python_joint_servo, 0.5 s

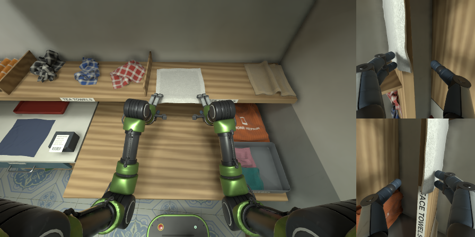R joints -9 8 115 2 -100 -5, 635 -117 337, 86 23 -46, 44 12 89, 69, tips 0 -39 145, 12 47 146, -12 47 146. L joints -10 9 114 3 -100 -6, 638 99 337, 85 -27 -46, -44 14 -89, 72, tips 0 40 146, 12 -50 147, -12 -47 146. Torso joints 772. Base. Head 0 54. Camera 107 0 968, 58 0 -82, 0 -100 0
right.servo_j([-0.154, 0.135, 2.011, 0.041, -1.746, -0.095])
right.gripper.move(0.069)
right.move_thumb(0.000, -0.039, 0.145)
right.move_index(0.012, 0.047, 0.146)
right.move_middle(-0.012, 0.047, 0.146)
left.servo_j([-0.178, 0.153, 1.991, 0.053, -1.747, -0.112])
left.gripper.move(0.072)
left.move_thumb(0.000, 0.040, 0.146)
left.move_index(0.012, -0.050, 0.147)
left.move_middle(-0.012, -0.047, 0.146)
torso.move(0.772)
base.move(0.000, 0.000, 0.000)
head.move(-0.001, 0.951)

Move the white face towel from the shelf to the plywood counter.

right.servo_j([-0.157, 0.136, 2.038, 0.040, -1.773, -0.092])
right.gripper.move(0.060)
right.move_thumb(0.000, -0.030, 0.145)
right.move_index(0.012, 0.046, 0.146)
right.move_middle(-0.012, 0.046, 0.146)
left.servo_j([-0.182, 0.153, 2.017, 0.051, -1.774, -0.107])
left.gripper.move(0.063)
left.move_thumb(0.000, 0.031, 0.146)
left.move_index(0.012, -0.049, 0.146)
head.move(0.000, 0.951)
